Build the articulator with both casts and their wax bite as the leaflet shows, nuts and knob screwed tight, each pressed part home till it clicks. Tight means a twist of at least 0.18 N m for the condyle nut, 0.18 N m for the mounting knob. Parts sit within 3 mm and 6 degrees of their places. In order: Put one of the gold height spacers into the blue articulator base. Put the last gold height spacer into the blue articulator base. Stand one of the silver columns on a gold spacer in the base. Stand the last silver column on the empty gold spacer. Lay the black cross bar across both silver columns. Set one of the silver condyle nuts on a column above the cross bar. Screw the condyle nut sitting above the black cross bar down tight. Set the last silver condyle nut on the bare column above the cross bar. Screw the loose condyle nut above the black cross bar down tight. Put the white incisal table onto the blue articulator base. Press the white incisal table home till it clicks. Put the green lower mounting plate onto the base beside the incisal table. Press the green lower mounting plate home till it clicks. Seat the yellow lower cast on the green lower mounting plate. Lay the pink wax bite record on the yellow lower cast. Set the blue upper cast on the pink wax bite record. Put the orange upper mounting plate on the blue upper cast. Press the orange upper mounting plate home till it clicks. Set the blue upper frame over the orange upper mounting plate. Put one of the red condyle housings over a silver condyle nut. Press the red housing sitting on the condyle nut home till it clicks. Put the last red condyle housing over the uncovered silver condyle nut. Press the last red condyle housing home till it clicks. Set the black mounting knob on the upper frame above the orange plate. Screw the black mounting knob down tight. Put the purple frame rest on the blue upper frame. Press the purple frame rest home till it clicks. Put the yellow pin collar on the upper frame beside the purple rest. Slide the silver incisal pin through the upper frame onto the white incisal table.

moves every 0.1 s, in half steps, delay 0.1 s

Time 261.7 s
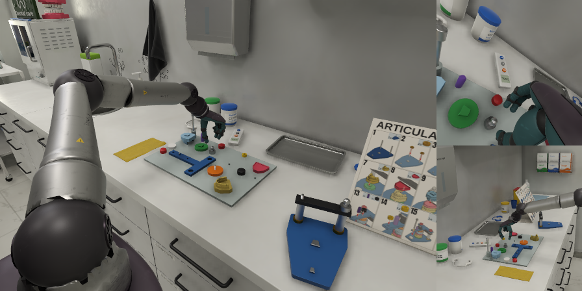C528 R491615487502600501574498567039t515520625i524574625m507574625r490540566l479539560e422541397

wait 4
R502498496
hold
hold
hold
R502520496
R502542496501498501500
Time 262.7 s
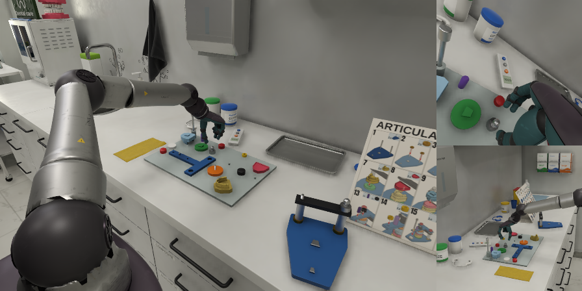C528 R491615488502600501574498567039t515520625i524574625m507574625r490540566l479539560e422541397

R502560496
R500564497
R500554497
R500544497500500500500
R500526497e498526507
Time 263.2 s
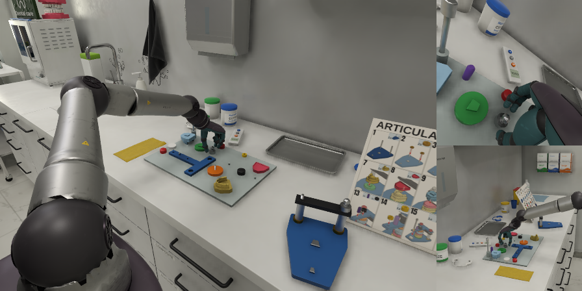C528 R492627487501600501573499568039t515520625i524574625m507574625r490540566l479539560e423545398

R500514497t500507500i500494500m500495500
Rt500512500i500488500m500489500
Rm500489500
Rt500505499i499498500m500498500r500500499
Rt500509498i499497499m500499499r500500497l500500497
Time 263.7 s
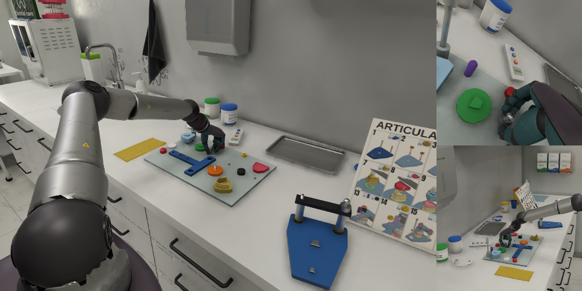C528 R491628487501600501573499568021t515528625i524564626m507564625r490540566l479539559e423547399

Rt501509497l501500497
R500494497500498500500t501509498i499495499m500496499r500500497
R505468490500490500500t501506498r500500497l501501498
R513436481500480500500t500504499m500497499l500500498
R531404454500464500500r500500497l500500498
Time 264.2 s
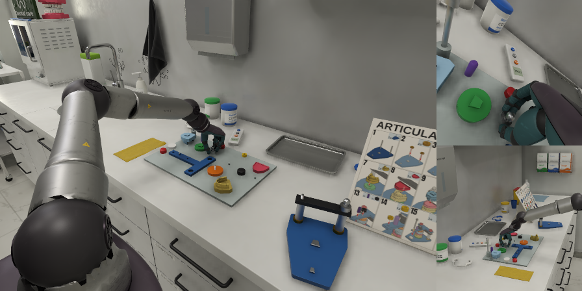C528 R492626487501600501571499571020t515529624i523565626m507564625r490540561l479540555e424543398

R550392424499448501500t500506499i500496499r500501498l500500498
R569398394499436501500
R577410376500428500500t501508499r500501498l500501499e666324398
R582426366501424499500t501508498l500501499e673354387
R585436361501422499500i499496498m499497499r499501498l500501498e663390385
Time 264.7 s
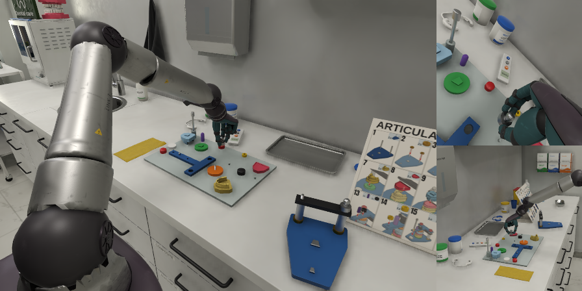C528 R505608468500600500538500592020t515530625i524564626m507564625r490541558l479541553e448511383

R587446356501424499500i499495498e644424394
R590454354501424501500t501508498r500501498e623452407
R591462353501424501500l500501499e608474423
R596470351501424501500e600490438
R597476350501424501500e595504451
